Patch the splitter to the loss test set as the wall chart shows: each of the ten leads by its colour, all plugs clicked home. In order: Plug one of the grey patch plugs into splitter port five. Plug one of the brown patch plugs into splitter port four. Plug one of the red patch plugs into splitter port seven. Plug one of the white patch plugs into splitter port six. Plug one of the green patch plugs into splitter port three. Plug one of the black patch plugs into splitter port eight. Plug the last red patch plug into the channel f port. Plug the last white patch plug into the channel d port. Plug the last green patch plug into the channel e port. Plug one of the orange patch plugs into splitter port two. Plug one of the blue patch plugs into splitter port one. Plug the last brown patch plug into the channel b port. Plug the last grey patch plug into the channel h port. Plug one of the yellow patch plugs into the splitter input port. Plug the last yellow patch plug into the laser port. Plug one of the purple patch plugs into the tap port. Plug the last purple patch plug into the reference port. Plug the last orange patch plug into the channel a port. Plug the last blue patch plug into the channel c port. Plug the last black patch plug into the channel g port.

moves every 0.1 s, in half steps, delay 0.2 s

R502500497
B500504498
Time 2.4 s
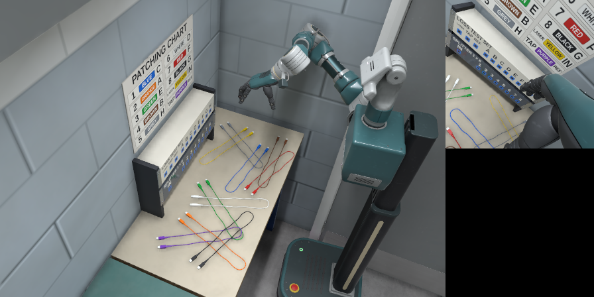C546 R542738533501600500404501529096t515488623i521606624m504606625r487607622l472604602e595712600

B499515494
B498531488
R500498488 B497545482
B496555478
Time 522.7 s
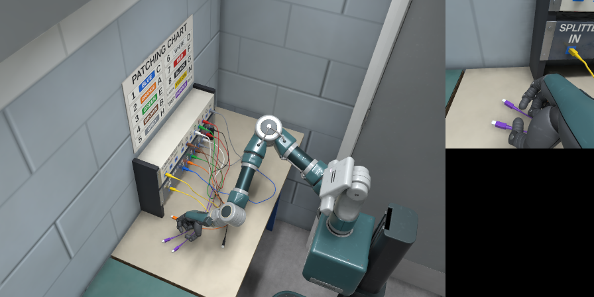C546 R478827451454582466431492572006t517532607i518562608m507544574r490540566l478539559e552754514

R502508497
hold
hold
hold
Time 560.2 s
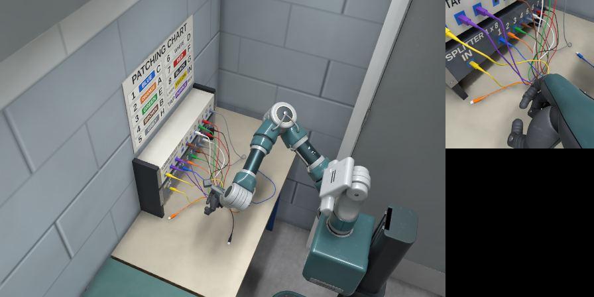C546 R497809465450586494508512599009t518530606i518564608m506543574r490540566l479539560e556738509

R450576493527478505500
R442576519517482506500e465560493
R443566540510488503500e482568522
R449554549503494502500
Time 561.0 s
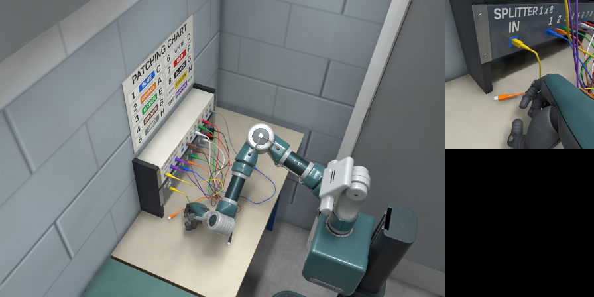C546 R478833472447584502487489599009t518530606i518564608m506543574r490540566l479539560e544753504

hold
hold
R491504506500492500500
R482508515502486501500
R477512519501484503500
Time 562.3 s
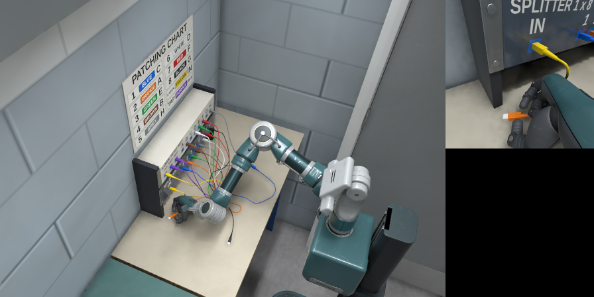C546 R466838482446584493472490595009t518530606i518564608m506543574r490540566l479539560e548758511

R501504498
hold
hold
hold
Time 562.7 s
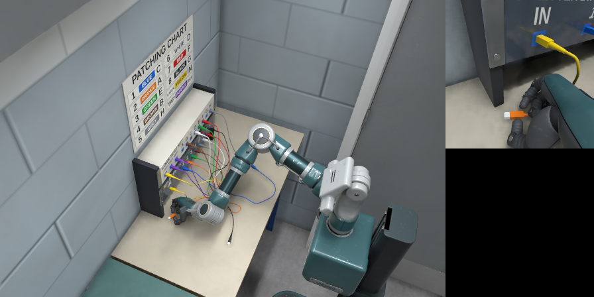C546 R466841482445583493472490595008t518530606i518564608m506543574r490540566l479539560e547759510

hold
R501502498t499499501
hold
hold
Rt498499501
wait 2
R501502498502488501500t499501500i500499500
R500502500502478501500t500505498i501495498m500500499r500500498l500500498
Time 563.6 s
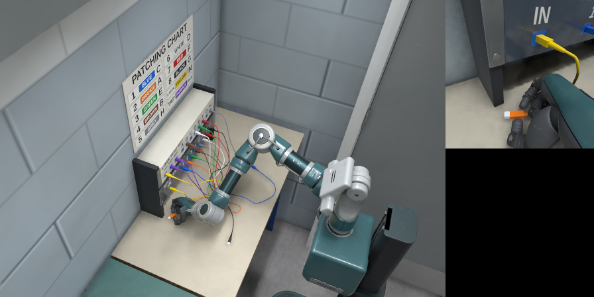C546 R466841482445583493472490595008t518530606i518564608m506543574r490540566l479539560e547759511

R502502501503474499500t500509496i501491496m500500497r500500497l500500497
R500500500503476499500t501511495i502490495m500500497r500500497
R501500498502486501500t499497501i500503502m500500502r500500502l500500501
Rt498495503i499504503m500500502r500500502
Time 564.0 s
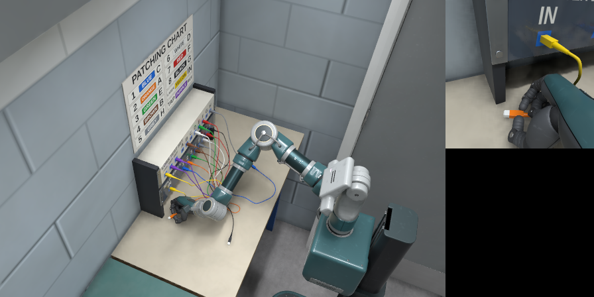C546 R466841482447584486458489590000t519535604i519558605m507543572r490540564l479539557e550759514

Ri499505503m500500502r500500502l500500502
Rt498495503i499502501m500501501r500500501
hold
Rt498499502i500496500
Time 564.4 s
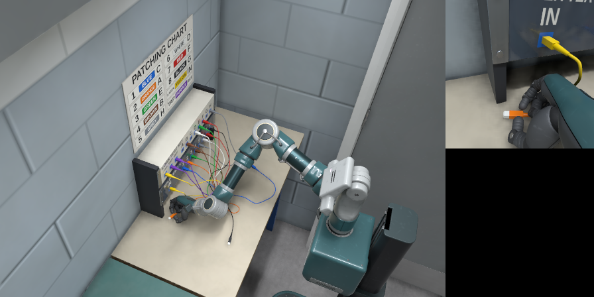C546 R466841482447583484455489589005t518533606i518563608m507543574r490540566l478539559e552759515

Rt499503501i501494500
R500500496t499503500
Ri501494499
Rt500500499i501497498
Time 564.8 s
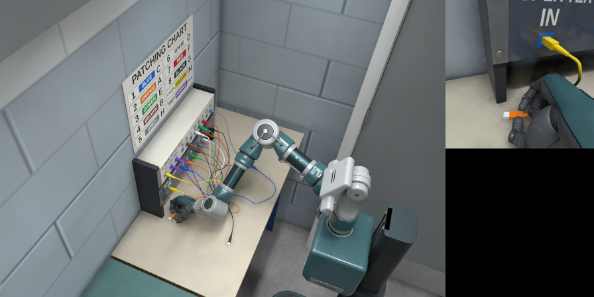C546 R466841482447583483455489588002t518535607i518559609m507544574r490540566l478539559e552758515

Rt500503498i501494497m500500498r500500498l501500499
Rt500507496i501492495m500500497r500500497l501500497
R501500498t500505498i501494497m500500497r500500497
Rt500503499i501496499m500500497r500500497l501500497
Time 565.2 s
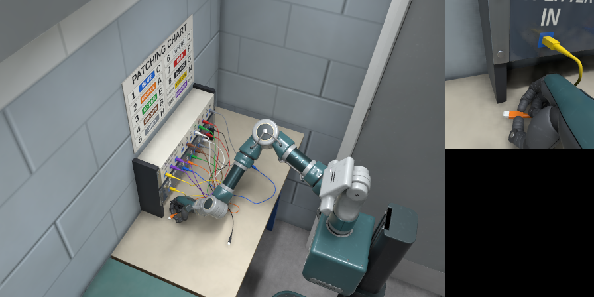C546 R466841482447583484455489589000t518535606i519556608m507544573r490540564l479539558e552759515

Rm500500497r500500497
Rm500500497r500500497l500500498
Ri500496498m500500497r500500497l500500498
Rt500505498i501495497m500500497r500501498l500501498
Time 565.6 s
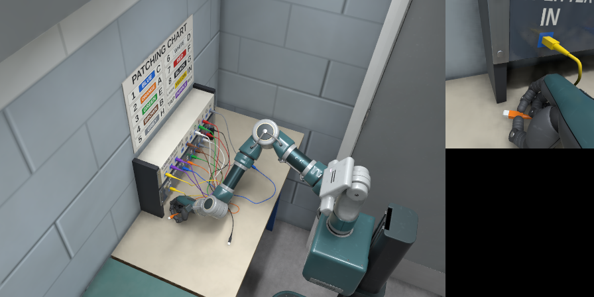C546 R466841482447583484455489589000t518535606i519556608m507544569r490540561l479539555e552759515

Rt500507497i501494496m500500497r500501498
Rt500509496i501492495m500500497l500501499
R502500497t500507497i501493497r499501498l500501499
R511494490m500501498l500501499
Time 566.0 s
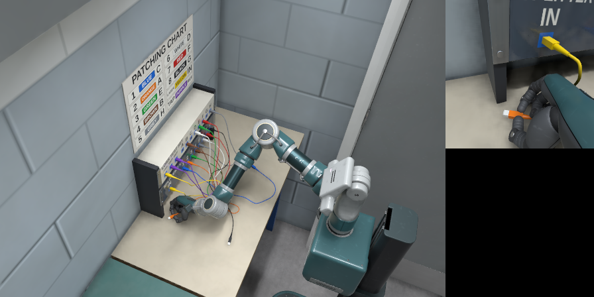C546 R466841482447583484455489589000t518535606i519556608m507544566r490541559l479540553e552759515

R521490480500498500500t500508496i501492496l500501499
R536488468t500508497i501493496r500501499l500501499
R544490459500496500500m500500499
R546490455498490499500r500501499
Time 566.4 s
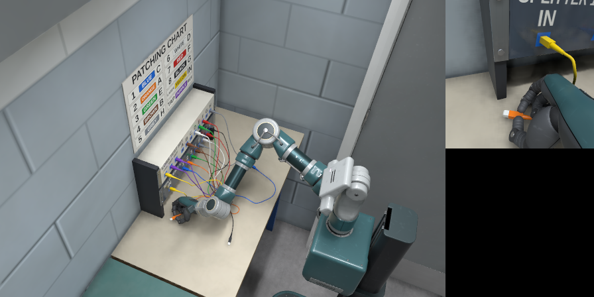C546 R469840479448583483454489588001t518535606i519556608m507545563r490541557l478542552e552758515

R547490456498484499500r500501499
R546488458498480499500t500507496e515484509
R545488460498480499500e515484509
R538490464498482499500e514488508
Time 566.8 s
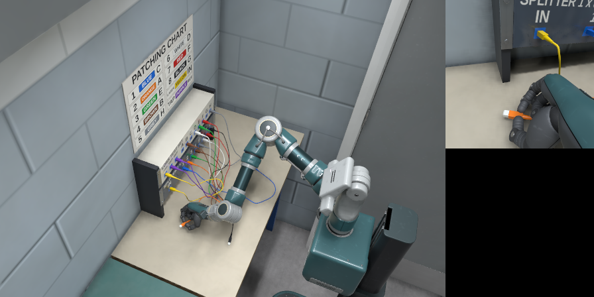C546 R479838470450584478447490584000t518535607i519556608m507545562r490543556l478542551e554756516

R528492473498486499500
R515496483
hold
R499500497500498500500
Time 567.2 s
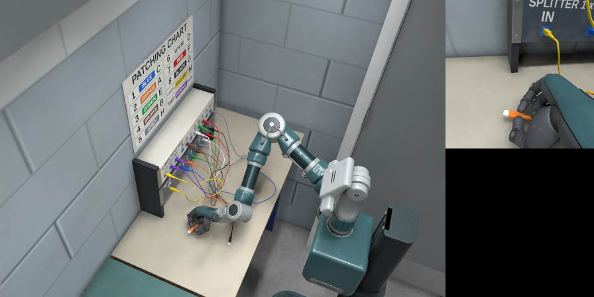C546 R486836464453584471437491577000t518535607i519556608m507545562r490543556l478542551e556753518

hold
hold
hold
R501510498t500507497
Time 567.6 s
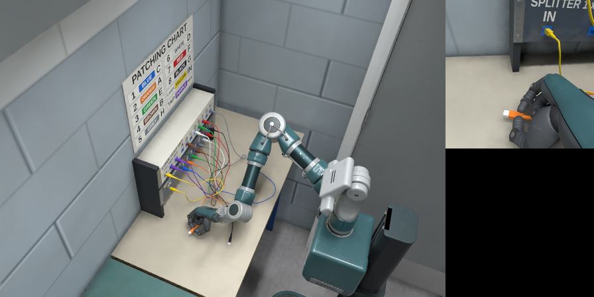C546 R486836463453583471437492577000t518535607i519556608m507545562r490543556l478542551e557753518

R501520498501500498500t500506497i501494497
R501526498t500505497i501495497
R502522497t500505498m500500501
R502512497r500500501l500499501
R501504498t500504498i501496498m500500502
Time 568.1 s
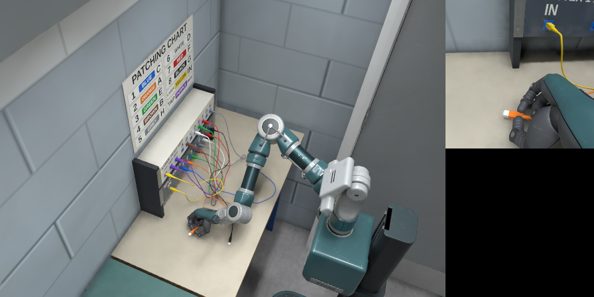C546 R486840463454584471436492577001t518535607i519556608m507545562r490543556l478542551e555756518

Rl501499501
Rr500500501
Rt500505498m500500501
Rt500503498i500498498m500499503r500499502l501500502
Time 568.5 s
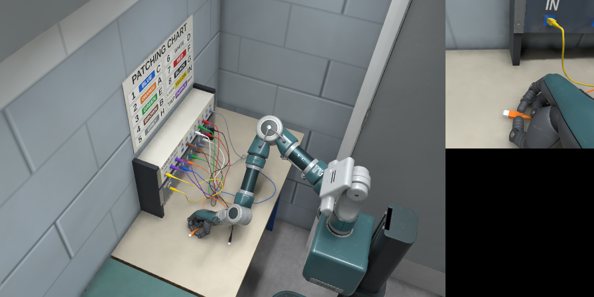C546 R486841463454584471437492577001t518535606i519556608m507545564r490543557l479541552e555757518

Rt500500499i500502499m500499507l500499503
Rt499498500i499505500m500499508r500499505l500499503
Ri499505500m500498505l501497504
Rt499498501i499504500m499500502l501498503
Rt499498501m499501502r500500502l500499502
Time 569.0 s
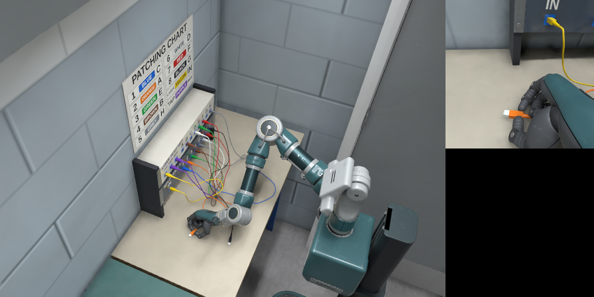C546 R486841463454584471437492577003t518534606i518560608m507543573r490541562l479539556e555757518

R501500498502492501500t499498501i500501500r500500502l500500501e511510516
R503500499502484501500t499498501i500499500r500500502e523522528
R503500499500480500500t499498501i500499500l500501501e533530539
R503502499500480500500r500499501e532530536
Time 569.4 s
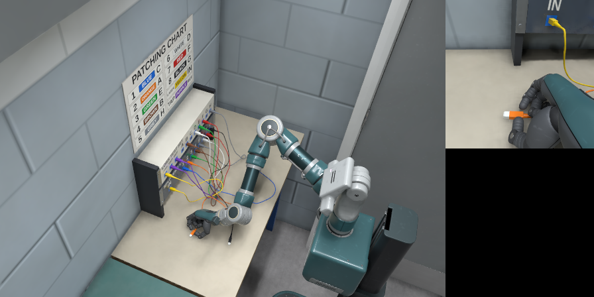C546 R486841463455584470434491574005t518533606i518562608m506544574r490541564l479538558e556757519

R503502499500486500500r500499501l500501501
R501502498t498498501
hold
hold
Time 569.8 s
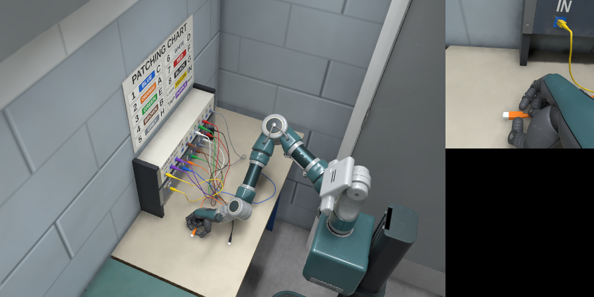C546 R487841464459584464425492566006t518533606i518562608m506544574r490540566l479539559e561762525

hold
R501502498501488498500e515514514
R501502498501478498500e532522529
R500502500501472498500t498498502e535524528
R500500500502472497500e530520523
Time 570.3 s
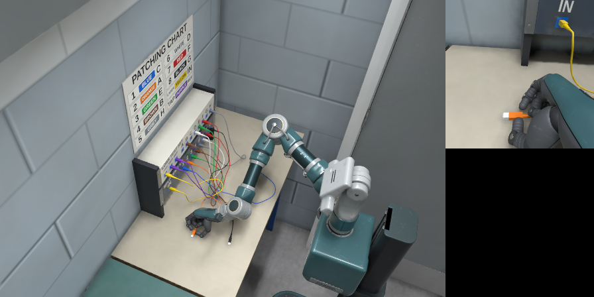C546 R487841463462584462422492562006t518532606i518562608m506544574r490540566l479539559e564764528

R500502500502472497500e530516523
R501502498501470498500t498499501e528514519
R500502500501472498500e521510512
R500502500502474497500e515506509
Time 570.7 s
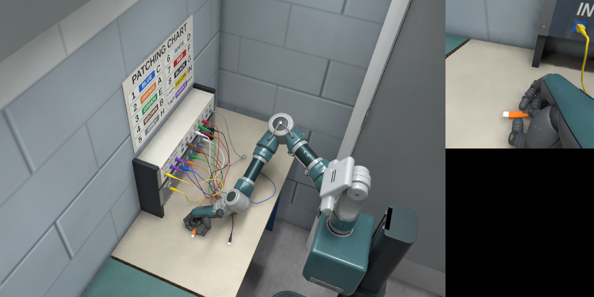C546 R487841463471585457412494547006t518532607i518562608m506544574r490540566l479539559e569766531

R499502497501484498500
hold
R501502498500498500500
Rt499499500
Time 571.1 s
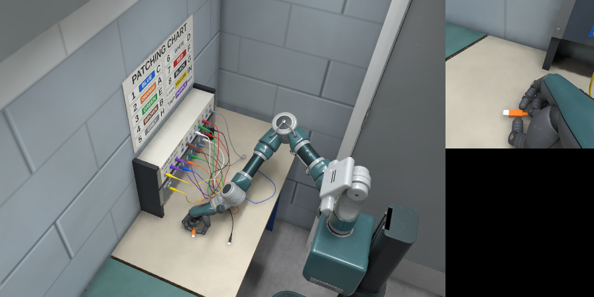C546 R487841463480586453405495531006t517532607i518562608m506544574r490540566l479539559e572767533

hold
hold
R501502498508504498500e496504500
R501500498518506494500t499500500e485502491
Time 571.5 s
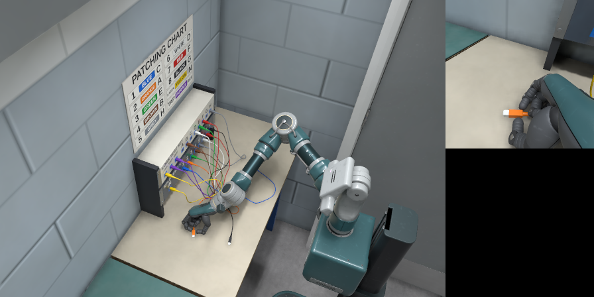C546 R487841463481586453405495530006t517532607i518562608m506544574r490540566l479539559e572767533

R502500497523506493500
R500498496523508493500
R500498496524508491500
R500498496524506491500
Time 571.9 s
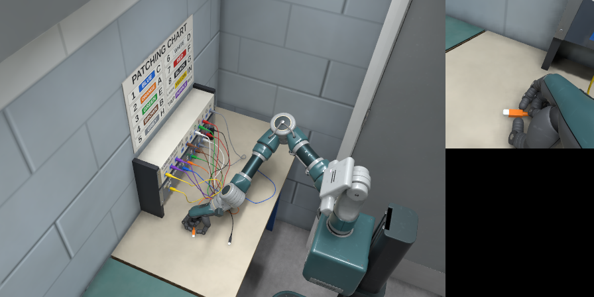C546 R487841464482592464406495533006t517533606i518562608m506544574r490540566l479539559e568765530

R502498497521506492500
R501498498518506494500
R501498498511504497500t501500500
hold
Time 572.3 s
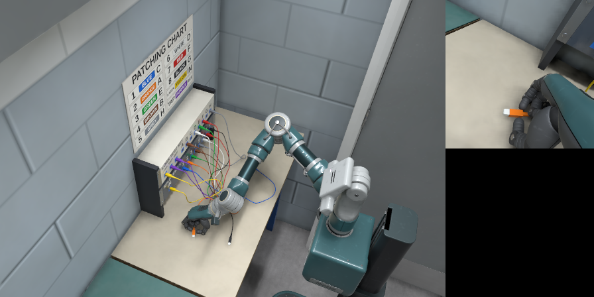C546 R487841464486597478407495537006t517532606i518562608m506544574r490540566l479539559e563761526

hold
hold
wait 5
R499500497499486502500
R499500497496472502500
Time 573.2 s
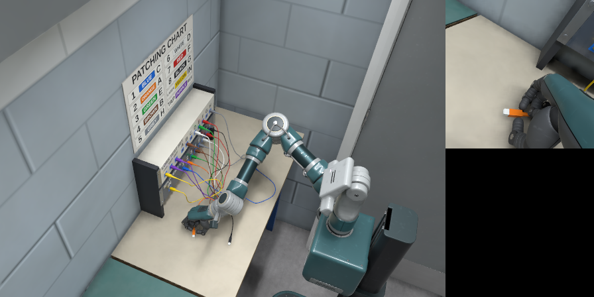C546 R487841464487598483408495538006t517532606i518562608m506544574r490540566l479539559e561759524

R500498500496466502500
R498498499495464501500
R498500499492466502500
R498502499485470502500
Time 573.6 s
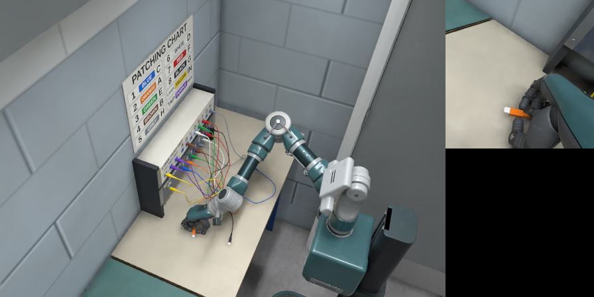C546 R487841464490597479402494520006t517532606i518562608m506544574r490540566l479539559e565759527

R500500500475480503500e528524524
R500500500468490502500
R501502498468496502500
R501502498471498501500
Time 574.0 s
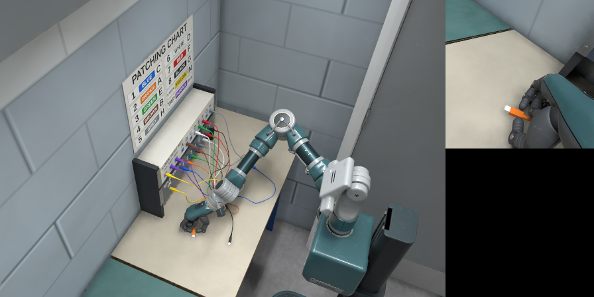C546 R487841464493594467400494502006t518532606i518562608m506544574r490540566l479539559e569761530

hold
hold
R500500496498502499500
hold
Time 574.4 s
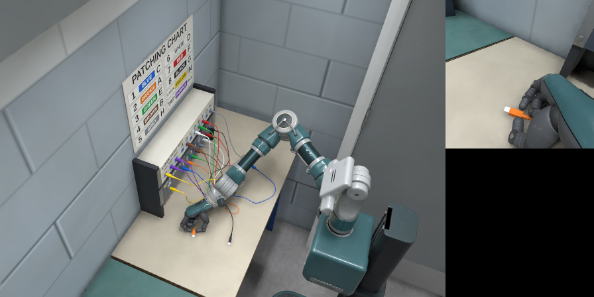C546 R487841463493586449400493502005t518533606i518562608m506544574r490540566l479539559e572764533

R501500498500500500500
hold
Rt499499501
hold
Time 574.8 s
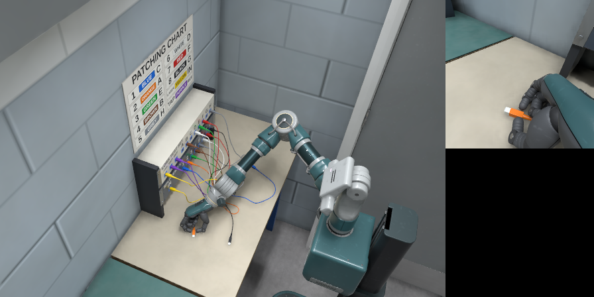C546 R487841463493585448400494502005t518533606i518562608m506544574r490540566l479539559e572764533

R502502497
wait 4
Rt500504501i501495500
Rt500504500
Ri501495500
Rt500497500i500499500
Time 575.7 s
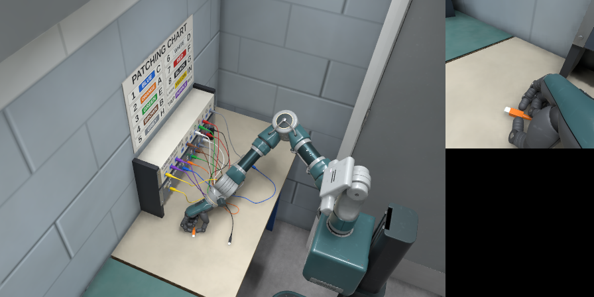C546 R487841463493585449400494502001t518536606i519559608m506544574r490540566l479539559e572764533

Rt500500499i500497498m500500499r500500499l500500499
Rt500503497i501494496m500500497r500500497l500500497
Rt500506497i501493496l501500497
R501502498t500505498i501495498m500500497r500500497
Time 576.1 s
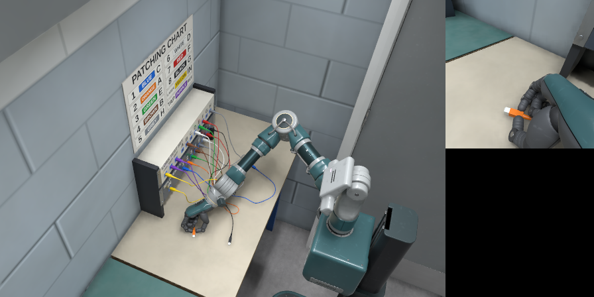C546 R487841463493586449400494502001t518535606i519557608m506544574r490540565l478539559e572764533

Rt499503499i500497499m500500497r500500497l501501498
Rm500500497l500500498
Ri500496498m500500497r500500497l500500498
Rt500504499m500500497r500500497l500500498
Rt500505498i501495497m500500497l500501498
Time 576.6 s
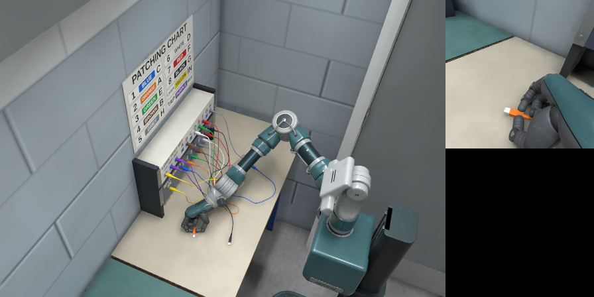C546 R487841463493585449400494502000t518535605i519557608m506544568r490540560l479540555e572764533

Rt500506498i501494497m500500497r500501498l500501498
Rt500507497i501493496m500500497l500501498
R501498498t500511495i502490494m500501498
R501496498t501513494i503488493r499501499l500501499
R502482497500502500500t500511495i502489494m500501499
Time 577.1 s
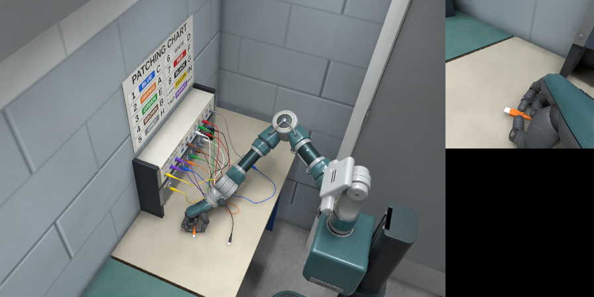C546 R487841463493585449400494502000t518535605i519557607m506544564r491541558l478541552e572764533

R505462496500506500500t501507497i502492496
R509456496501516498500t500505498i501494497r500501499
R516464496502530497500
R522474499501540494500r500502499
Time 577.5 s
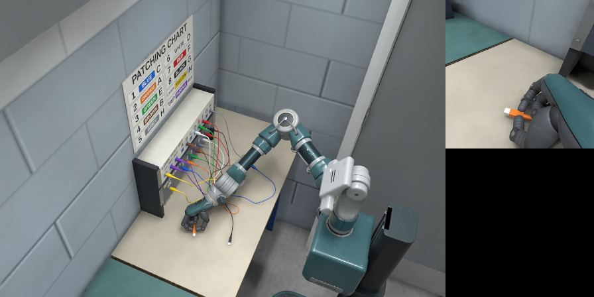C546 R487838463493585449400494504000t518536606i518557608m506545563r490541557l478542551e574762533

R522476499500546496500t501507497i502492496
R523478497500548496500t501509496i502491495e501508503
R524480496499546495500t501510495i502490494e488498493
R524482496499546495500t501511494i501489493e482492491
